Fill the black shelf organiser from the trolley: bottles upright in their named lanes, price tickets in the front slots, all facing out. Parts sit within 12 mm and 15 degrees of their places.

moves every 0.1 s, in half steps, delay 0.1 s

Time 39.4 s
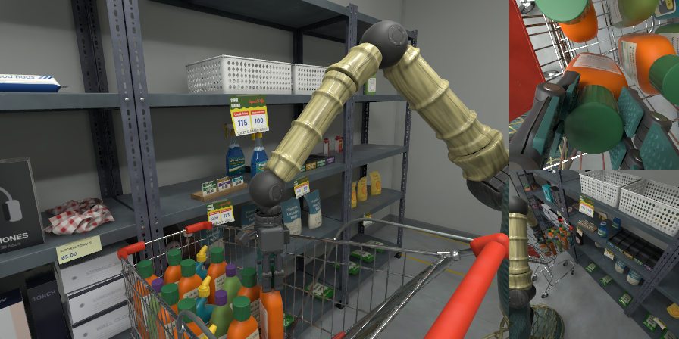C511 R506600412500600499482501598038e585460449

R500494500502594500500
R502494498500588502500
R500498500500578502500e511498443
R500514500500564500500
R500528500500550500500
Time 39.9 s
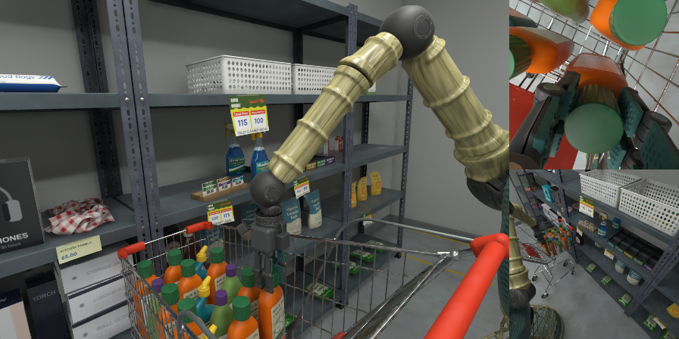C511 R506601412500600500563500578038e589458430

R502536500500534500500
R502530500500522500500
R502514500500512500500
R500502500
hold
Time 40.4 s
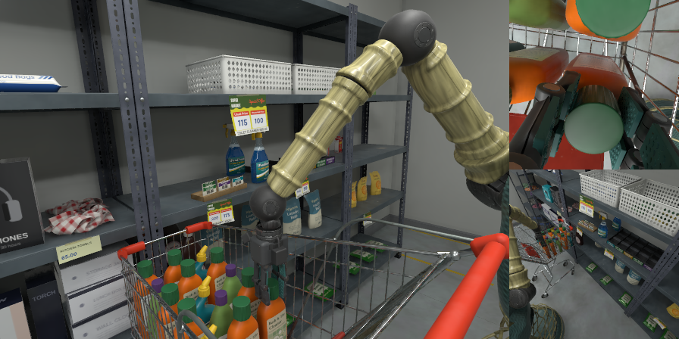C511 R506609412500600500584500555038e586462422

R502498500500500500510
R502500498500500500509
hold
hold
R500498500500500500513
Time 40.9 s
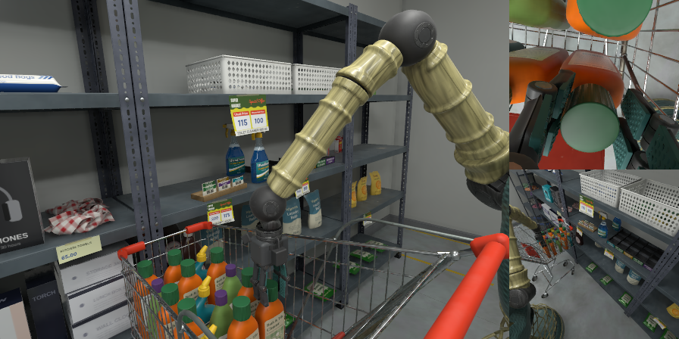C511 R506609412500600500584500555047e586462422

hold
hold
hold
hold
hold
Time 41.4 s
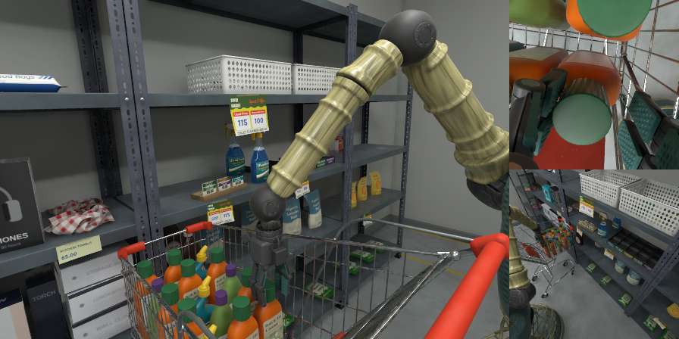C511 R506609412500600500584500555060e586462422

hold
R502486500
R502468500
R502446498504504504500
R501436494511506507500
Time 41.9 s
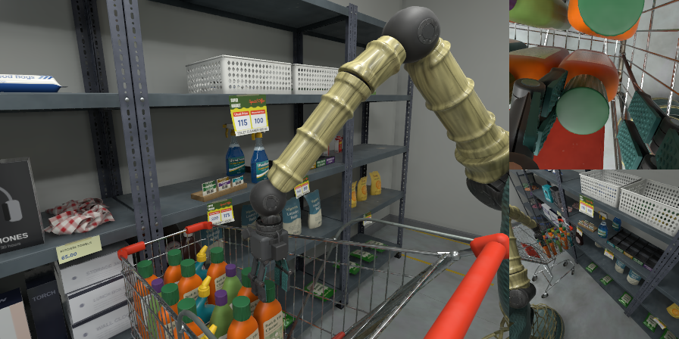C511 R506606412500600500584500555060e588460422

R503458494e527480493
Re498492540
Re485498558
Re485498558
Re485500558
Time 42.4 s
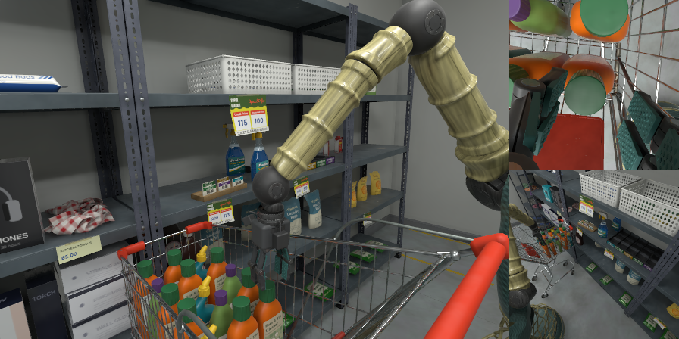C511 R507597411497600504585500553060e593456425

Re485502558
R498500502502502502500e490502545
R501492494517510508500e510494479
R506484481528518515500e528490419
R506486481521512512500e519494448
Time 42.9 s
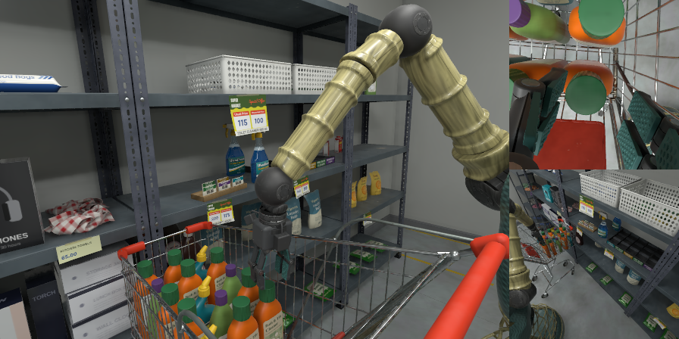C511 R507597411494599510587500550060e591455433

R503496494508504503500e497502510
R499502508e486504544
Re483506552
Re483506552
R501496494509504505500e491504515
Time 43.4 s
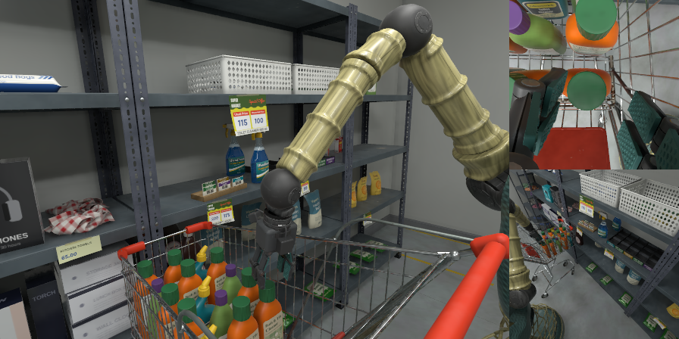C511 R507595409490598520589500545060e591455434

R503494490525512512500e508502441
R506492481531514513500e511504425
R504492483519508508500e496508480
Re481510536
Re475512557
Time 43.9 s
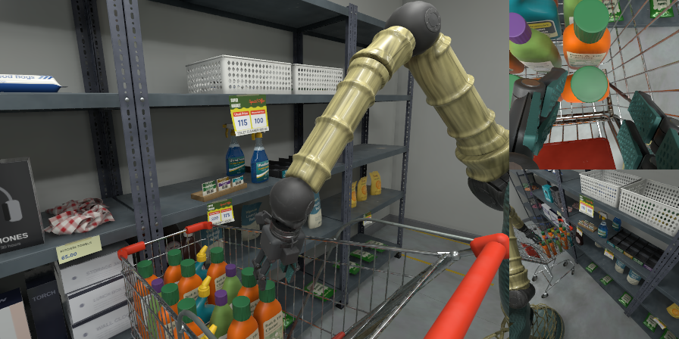C511 R508593405485592537593500538060e591457429

R500502500500500500500e474516559
Re474518559
R502500500e474520559
Re474524561
R502504498508502503500e473526533
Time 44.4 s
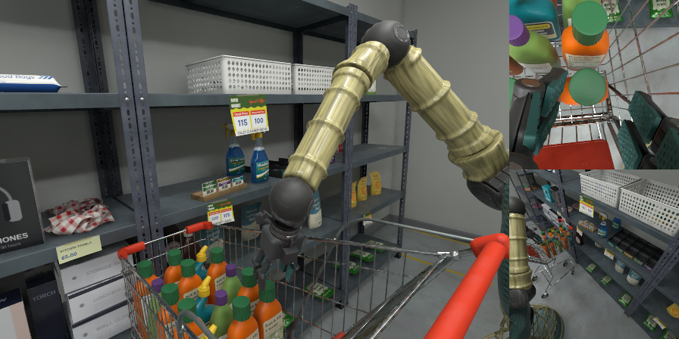C511 R508594406485592537593500538060e584461445

R503512488527506509500e474526464
R504522482544508516500e485522389
R506530479550506517500e497526344
R506532481550504517497e502536335
R506530483548504517500e500548351
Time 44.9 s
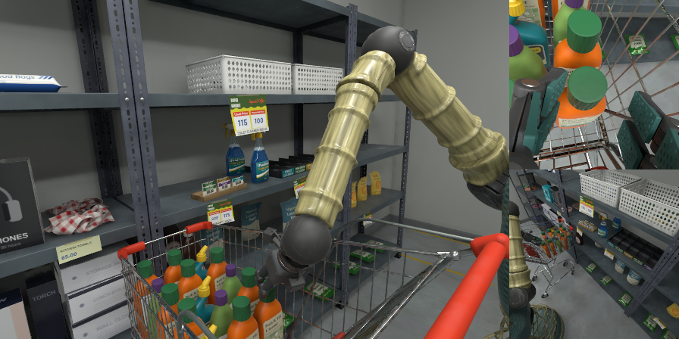C511 R509599403478573564594500533060e579468430

R507526485540504514500e490556396
R503518490529502509500e485546445
R502512498517502504500e486530475
R502504500506500503500e493514491
R502500498
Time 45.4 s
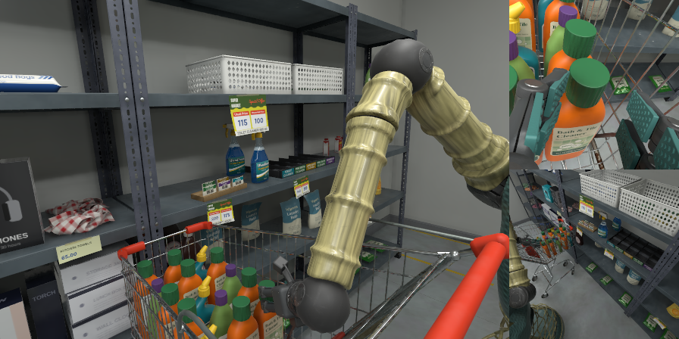C511 R510605401474551582595500530057e576480406

hold
hold
hold
R493502511506500501500e485512513
R484506522510500503500e472524523
R477512534515500505500e473530513
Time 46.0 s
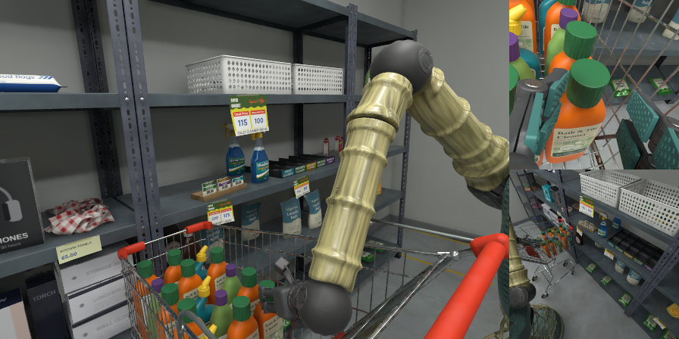C511 R510604401473549583595500531057e575481407

R476512543519500506500e473536509
R480510540519500506500e469536517
R484510538517500504500e477530510
R489510533512500503500e487522495
R494506523510500503500e495514490
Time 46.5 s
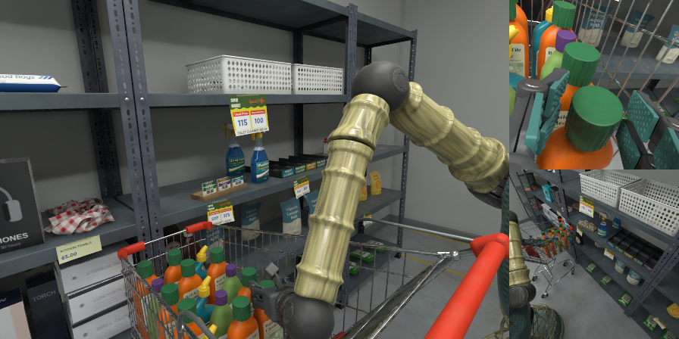C511 R503608412471534589595500530057e567490411

R497502510
R498500504502500502500
hold
R502500498500500500460
R500500500500500500460
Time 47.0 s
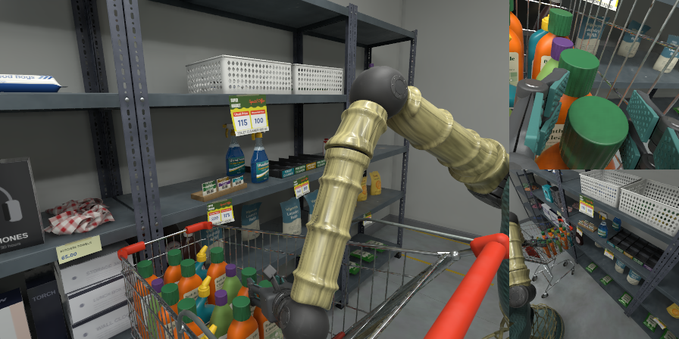C511 R502608415471529591595500530057e567492410

R500500500500500500460
R500500500500500500490
R500500500500500500490
R500500500500500500490
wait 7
R500502500
hold
hold
R506486501
R510468501
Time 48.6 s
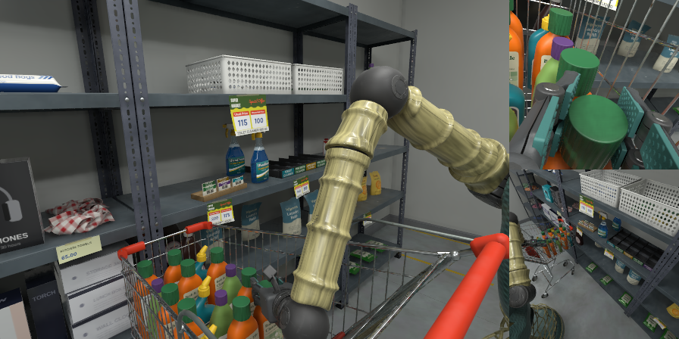C511 R502608415471530591595500530038e567492410

R514440501e523454514
R516418500e532440521
R510396501e543430524
R504380500e551424527
R502372500e555424529
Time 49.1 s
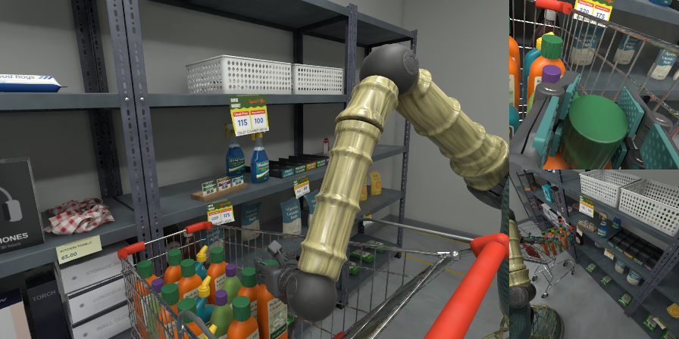C511 R505591415471530591595500531038e574478414

R502372500e555430527
R500372500e557434527
R500374500e557440525
R500374500e557444525
R500372500e555450525
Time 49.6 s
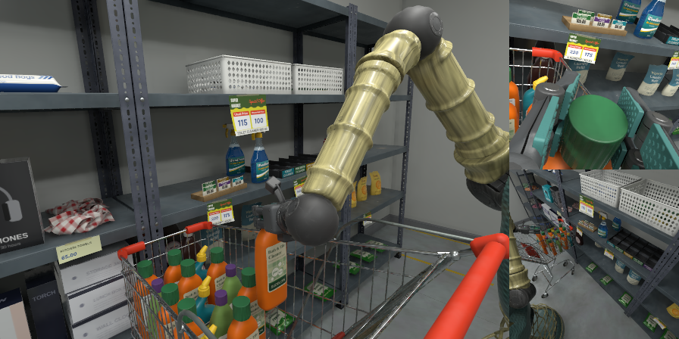C511 R506556415471530591595500530038e590459422

R500374500e554454523
R501376506500498500500e555456527
R503384530500490500500e561450546
R506398560500482500500e569448572
R509430594500474502500e570452600
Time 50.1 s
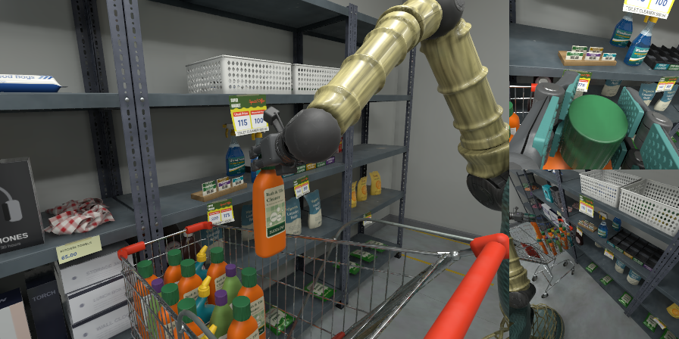C511 R506523418468530590594500533038e606445431

R511464613500468502500e570458624
R512486619500464500500e571468634
R512492621500462498500e574480644
R512494621500462500500e575494651
R511496617500466500500e575508651
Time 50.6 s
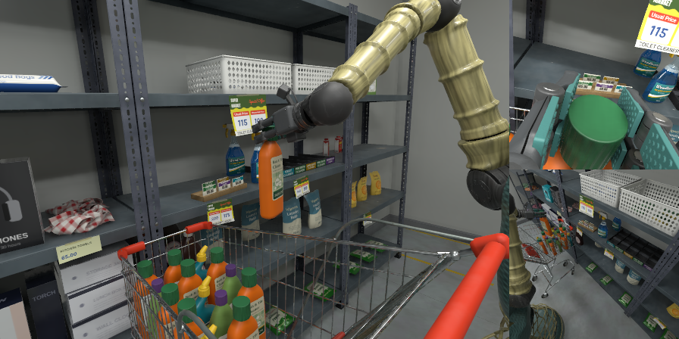C511 R508512448442529576580500561038e626435465

R511498589500474498500e560514619
R508496558500482498500e542514586
R504494540500486500500e527524588
R504496542500486500500e515548617
R505498550498486500500e509568638
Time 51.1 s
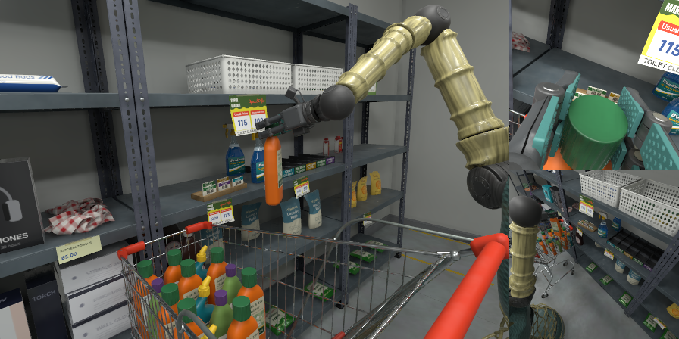C511 R510512470426529560563500578038e640439497

R505500552498486500500e510582642
R504498546500486500500e511594636
R506496542502486500500e512602625
R504496544500486500500e515606617
R504496546500486502500e516608607
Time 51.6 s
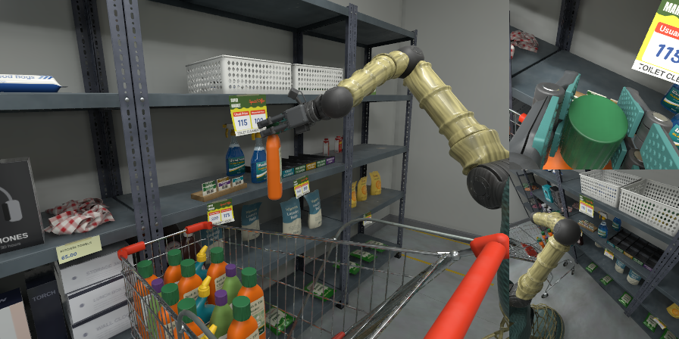C511 R511512484418530549552500586038e643463534

R504496544500486502500e517606591
R505496534500490500500e515586567
R504498516500494500500e507548533
hold
R501496494
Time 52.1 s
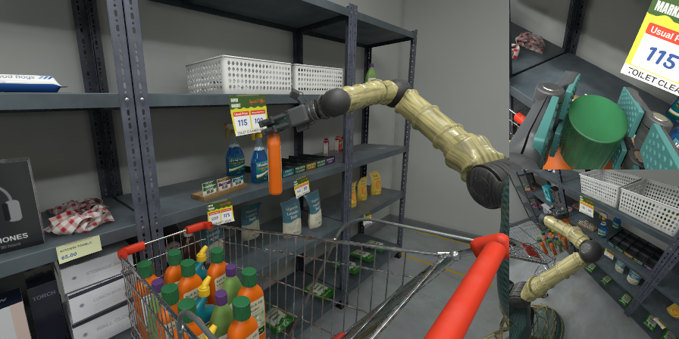C511 R512511495413529540542500591038e647487556

hold
hold
hold
hold
hold
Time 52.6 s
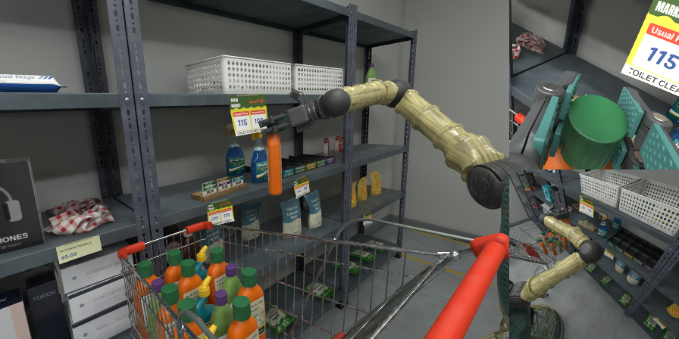C511 R512511494413529540542500591038e647487556

B500500496
B500500485
B500500470
R506496501 B500500457
B500500447
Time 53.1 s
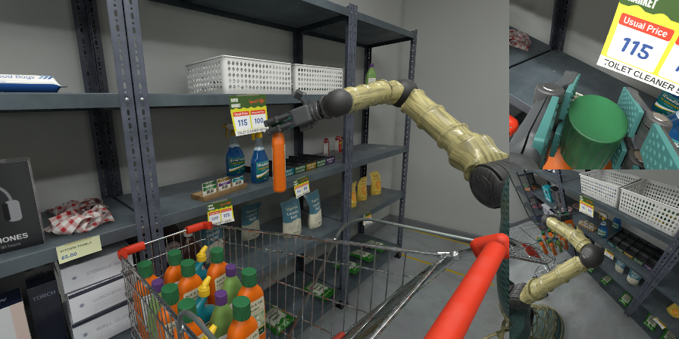C511 R519511506416529546548500588038e655487557

R504496500 B500500438
B500500431
R504496500 B500500428
B500500428
B500500430
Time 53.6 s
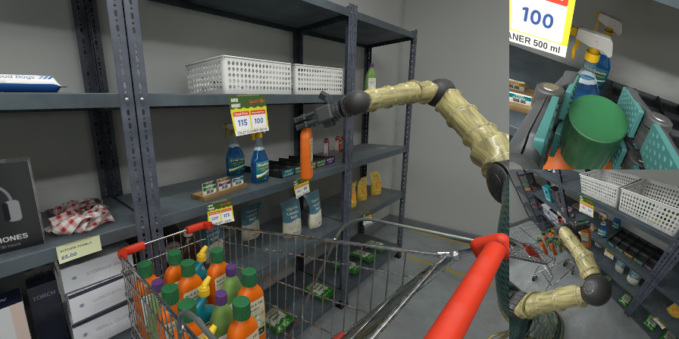C511 R553512547430529565568500573038e696487563

R499494494500502500500 B500500435
B500500443
B500500453
R498498496 B499500465
B499500479
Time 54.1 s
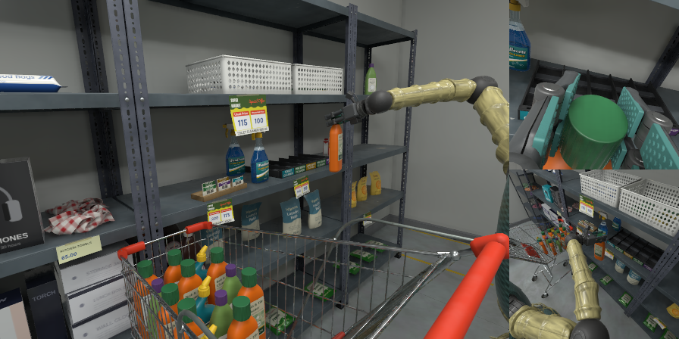C511 R590511574446529579583500556038e735487557

B500500492
R493498495
hold
hold
hold
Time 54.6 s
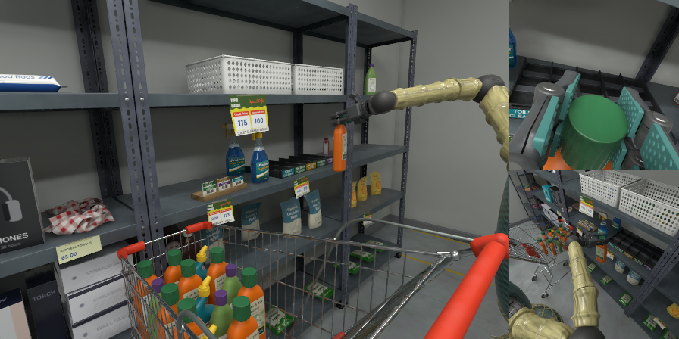C511 R593511576449529581584500554038e740486555

R502496498
hold
hold
R488494505502500500500e487510511
R471490517504502502500e470516519
R450490539509508505500e443494512
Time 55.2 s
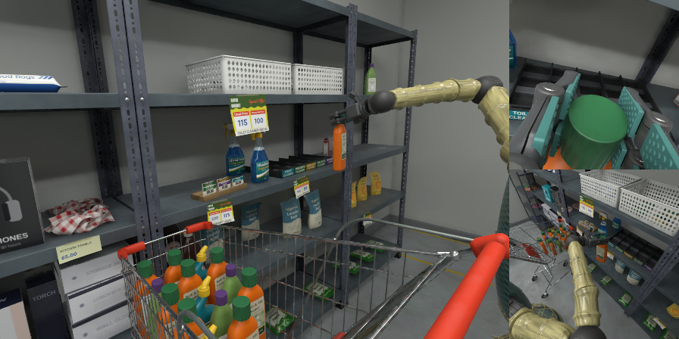C511 R592511577449528581584500554038e739487556

R431490557515512509500
R420494568521516510500
R419498576525520512500
R419500580523518510500
R419500580517514508500
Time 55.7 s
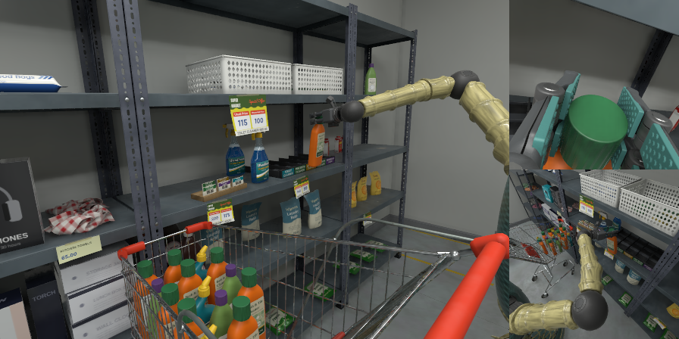C511 R572510595460510591591500540038e715481557

R419496578511508505500e403490489
R421494576
R432494567
R441494558
R445494554
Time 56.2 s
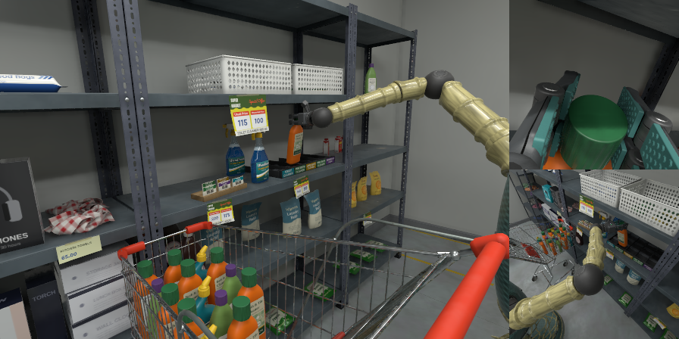C511 R551511617465504593594500535038e689480555

R443494552502498500500
R441492556
R439492560
R441494558e436528498
R443494554
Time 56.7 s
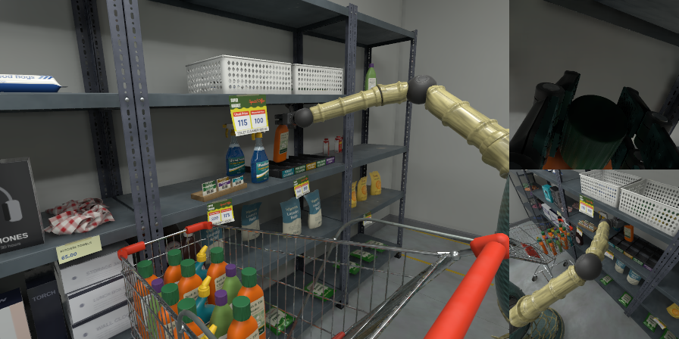C511 R534511633464504593593500536038e672484554

R445492552
R446490547
R457492536
R474492525
R491492511
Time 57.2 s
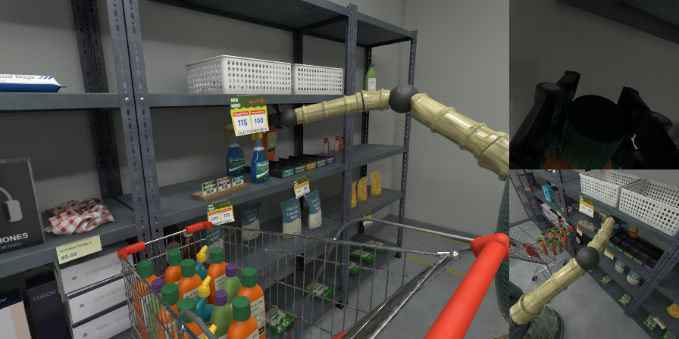C511 R520511647464504593593500536038e654492552

R498490500
hold
hold
R502494498
hold
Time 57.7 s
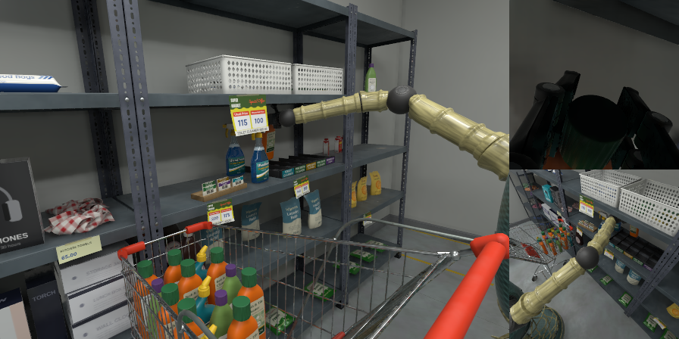C511 R519511648464504593593500536038e651493551

R502492498
R504490496
hold
hold
hold
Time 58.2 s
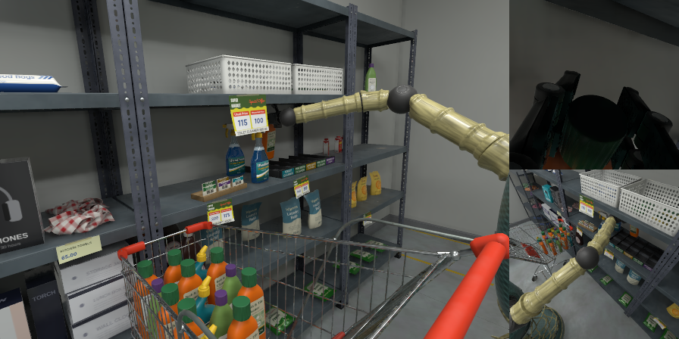C511 R520510648464504593593500536038e652493551

hold
R498496496
R494500499
R490502499
R492502499500500500500
R496502502498500498500
R498500504498500498500
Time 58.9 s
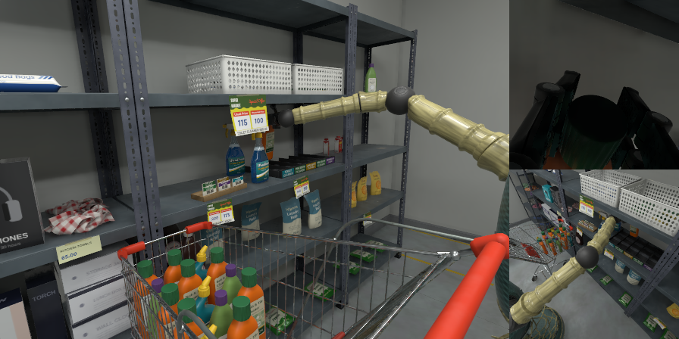C511 R518511648464505593593500536038e650494551

R496502504498500500500
R497502506496500500500
R499502506496500498500
R500502504498500498500
R498502504498500498500
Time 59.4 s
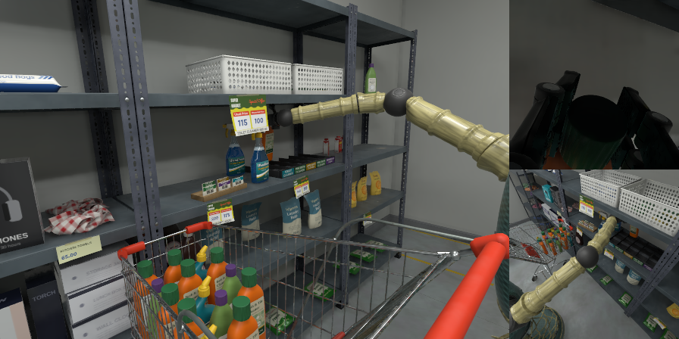C511 R517513651464509593593500536038e648496551

R497502506496500498500
R497502506496500498500
R498502504
R498502504498500500500
R498502504496500498500
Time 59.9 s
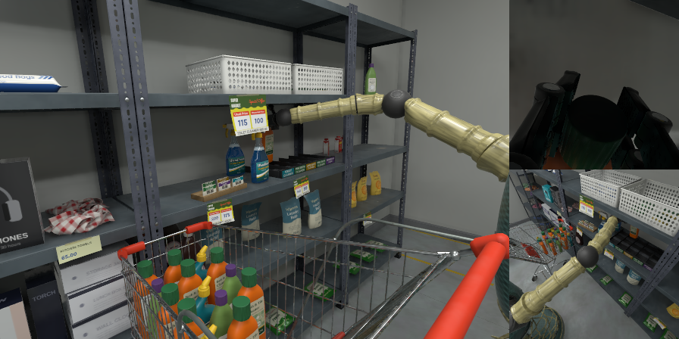C511 R516515653464513593593500536038e646497551

R496502502496500498500
R496500502496500498500
R496502504496500498500
R498504504
R498504504498500498500
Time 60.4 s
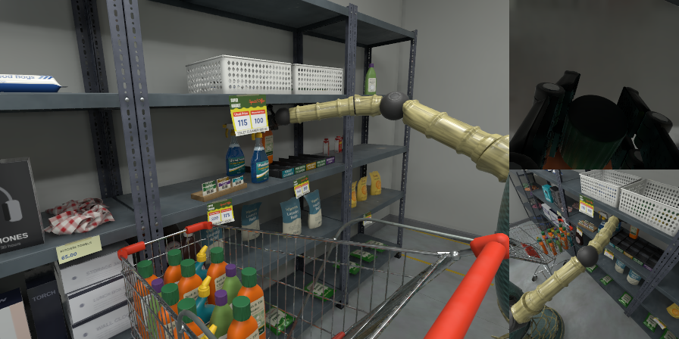C511 R515517655465518592593500536038e644499551

R498502504496500498500
R498502502
R498502504498500498500
R498504504496500498500
R498504504
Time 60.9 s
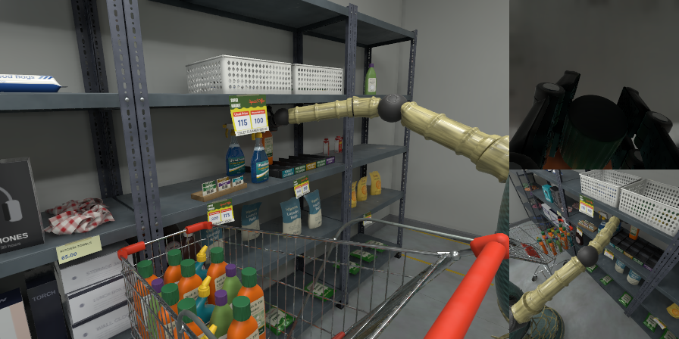C511 R514519657465521591593500536038e642502551

R498504502498500498500
R498502504496500498500
R498502504
R498504502498500498500
R500496496500500500500
